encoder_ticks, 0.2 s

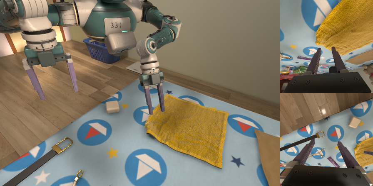R joints 94 53 -79 82 91 -105 29, 381 -293 204, 0 0 -100, 0 100 0, 80. L joints 81 6 -92 72 55 -71 63, 482 3 93, 49 -3 -87, 14 99 4, 36. Torso joints 209. Camera 816 -262 466, -71 40 -58, 47 88 3
3118,2655,1152,2985,3080,858,2381,80,2966,2121,996,2864,2675,1238,2766,36,209

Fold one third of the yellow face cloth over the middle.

3118,2681,1152,2960,3069,855,2329,80,2919,2006,959,2723,2581,1320,2790,36,209
